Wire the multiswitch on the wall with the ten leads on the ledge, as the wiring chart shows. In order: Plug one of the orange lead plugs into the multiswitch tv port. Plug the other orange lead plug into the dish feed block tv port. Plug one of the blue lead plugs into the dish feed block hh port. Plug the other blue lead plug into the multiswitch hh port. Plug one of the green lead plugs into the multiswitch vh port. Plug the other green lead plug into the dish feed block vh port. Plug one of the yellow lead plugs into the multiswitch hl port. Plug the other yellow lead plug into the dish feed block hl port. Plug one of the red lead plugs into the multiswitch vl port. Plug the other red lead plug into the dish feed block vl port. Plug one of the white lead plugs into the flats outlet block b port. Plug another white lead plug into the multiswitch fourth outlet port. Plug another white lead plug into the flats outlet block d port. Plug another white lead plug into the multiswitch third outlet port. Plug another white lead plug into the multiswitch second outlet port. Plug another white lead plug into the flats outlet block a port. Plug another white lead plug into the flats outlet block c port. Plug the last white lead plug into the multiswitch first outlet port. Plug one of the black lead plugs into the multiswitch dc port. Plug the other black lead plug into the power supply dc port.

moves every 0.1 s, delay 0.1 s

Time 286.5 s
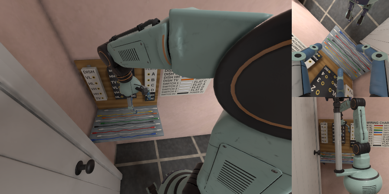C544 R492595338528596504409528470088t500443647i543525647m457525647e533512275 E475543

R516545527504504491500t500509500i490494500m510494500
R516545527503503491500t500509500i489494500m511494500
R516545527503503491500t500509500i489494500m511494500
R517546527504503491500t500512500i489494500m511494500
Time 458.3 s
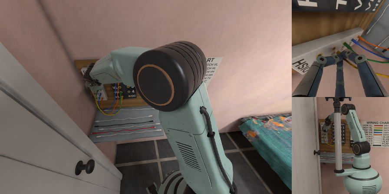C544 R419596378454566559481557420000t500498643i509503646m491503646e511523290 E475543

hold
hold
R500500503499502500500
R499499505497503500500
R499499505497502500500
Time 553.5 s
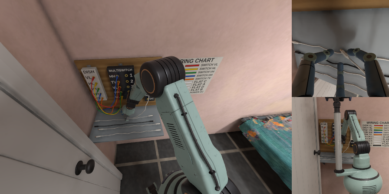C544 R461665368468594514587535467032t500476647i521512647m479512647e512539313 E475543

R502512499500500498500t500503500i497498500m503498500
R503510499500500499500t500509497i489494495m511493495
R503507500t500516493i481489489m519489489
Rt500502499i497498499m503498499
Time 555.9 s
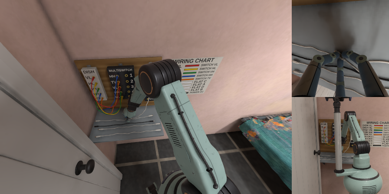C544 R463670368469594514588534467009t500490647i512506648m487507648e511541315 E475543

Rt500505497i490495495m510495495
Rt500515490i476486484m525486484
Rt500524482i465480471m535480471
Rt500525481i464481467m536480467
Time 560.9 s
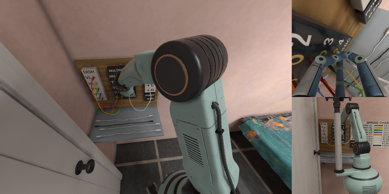C544 R469619387495581558506558419000t500498642i509503646m491503645e520522293 E475543

R499500509503500501500
R498500510503500501500m534482468
R498500511504500501500
R499501510
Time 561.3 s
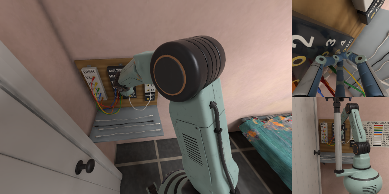C544 R469619389495579561505561421000t500499642i509504646m491504645e519522294 E475543

hold
R499500507
hold
hold
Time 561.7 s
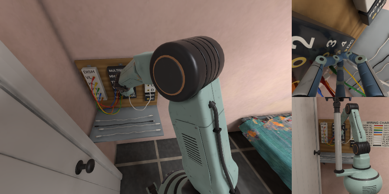C544 R469619389494579561505562421000t500499642i509504646m491505646e519522294 E475543

R500500502
R500500497
R500500497
hold
hold
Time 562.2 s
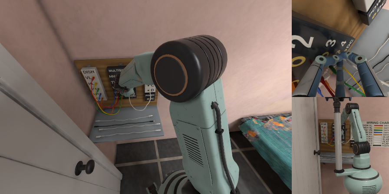C544 R469619388494578562505562422000t500498642i509503646m491503645e519522292 E475543

Rt500517487i467484471m532483472
Rt500507495i480491485m520490486
Rt500493503i496500498m504500498
Rt500489504i503504501m497504501
R500499499
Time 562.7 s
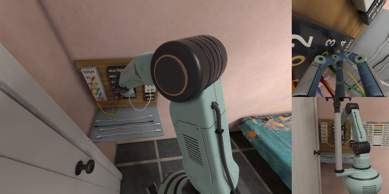C544 R469619388494578562505562422001t500494644i510503646m491503646e519522293 E475543

Ri502504501
Ri501504501m498503501
Rm500501500
hold
hold
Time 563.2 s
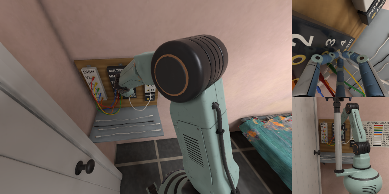C544 R469618388494578562505562422011t500487646i512507647m488507646e520521292 E475543

R500500498t500498500i502503500m499501500
R501499496t500496500i504504499m497502500
R501496495i505504499
R501493495t500494500i505502500m494503500
R501492494
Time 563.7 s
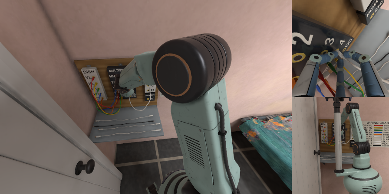C544 R469617386494578562505562422019t500483646i516511646m486509646e521520291 E475543

R502492492
R506487483500503499500
R511483473500506499500
R516482462500508500500
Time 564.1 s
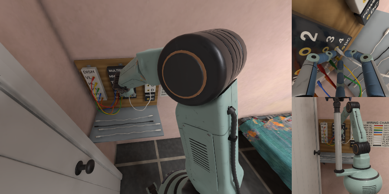C544 R471612380496578563503563422026t500479646i518511647m482511646e525516284 E475543

R519485455500510500500
R518492452499512499500
R517499450499514499500
R516508451500516498500
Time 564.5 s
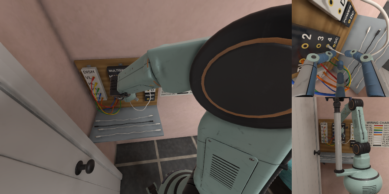C544 R479607360506578562491563423026t500479646i518511647m482511646e533511273 E475543

R516517453500517498500
R517526459500517498500
R519533466500517497500
R521539473500518497500
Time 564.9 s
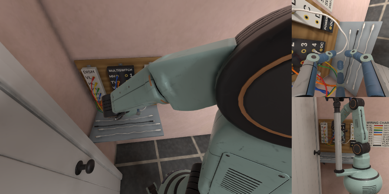C544 R487615341523577560474564428026t500479646i518511647m482511646e530512272 E475543

R523543480501519497500
R525545488501519497500
R526546496501518497500
R527546503501518498500
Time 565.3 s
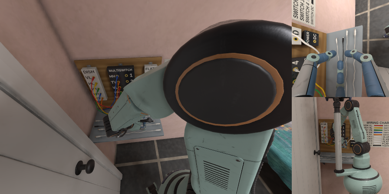C544 R498634333543574552458567439026t500479646i518511647m482511646e516518280 E475543

R525544509502517498500
R523542517502517498500
R521540525502518498500
R514532535502516499500
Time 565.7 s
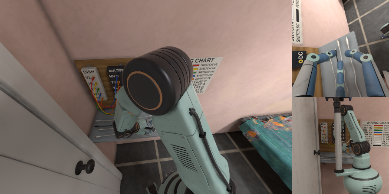C544 R510653338558571540446570454026t500479646i518511647m482511646e503531296 E475543

R507524542503514500500
R501515548503511501500
R496509552503509502500
R495506548502508502500
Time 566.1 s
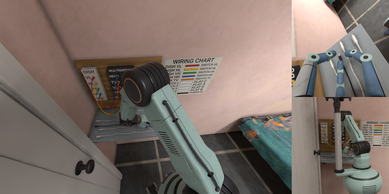C544 R513663357565570530438572469026t500479646i518511647m482511646e501544310 E475543

R496506541501506502500
R497505527501504501500
R498504512
R499502504
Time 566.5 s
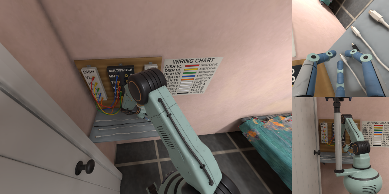C544 R511666372567570525434571475026t500479646i518511647m482511646e501551317 E475543

hold
hold
hold
R497502502500500502500
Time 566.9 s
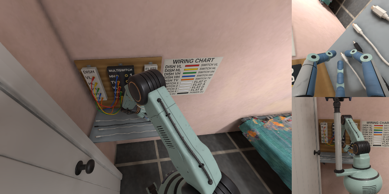C544 R511666372566570525434571475026t500479646i518511647m482511646e501551317 E475543

R496505505
R497508505500500502500
R497509504500500502500
R498507502
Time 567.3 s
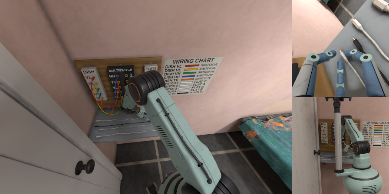C544 R510669374564572525432569475026t500479646i518511647m482511646e501553318 E475543

R499506501t500504500i496497500m504498500
R500505500
Rt500504500i496497500m504498500
R500501500t500504500i495497500m504498500
